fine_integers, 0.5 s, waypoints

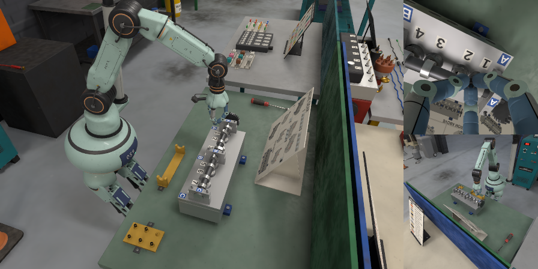R 454 111 213, 0 -2 -100, 7 100 -2, 4, tips 0 -10 146, 10 5 146, -8 5 146. Base. Camera 714 -770 945, -26 70 -66, 94 33 -2
45354,11091,21286,-1138,-31369,310,443,0,-1039,14616,967,544,14593,-789,466,14602,0,0,0

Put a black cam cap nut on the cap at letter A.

47258,17304,20325,-1356,-31349,139,0,0,142,13919,-502,-339,13629,781,-448,13537,-65,64,0
